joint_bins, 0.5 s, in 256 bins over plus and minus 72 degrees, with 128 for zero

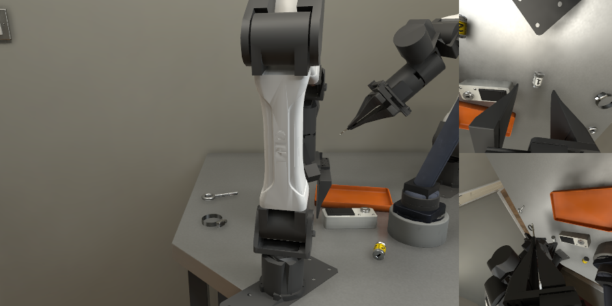R joints 86 -33 132 37 115 -50, 180 -51 169, 46 59 -66, -61 -33 -72, 4. L joints 56 -9 131 56 90 6, 158 145 42, 2 -4 -100, 77 64 -1, 62. Camera -308 710 392, 73 -62 -31, -65 -76 -3

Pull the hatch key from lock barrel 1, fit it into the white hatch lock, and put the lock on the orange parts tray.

128 128 128 128 128 128 0 117 127 130 132 114 160 211
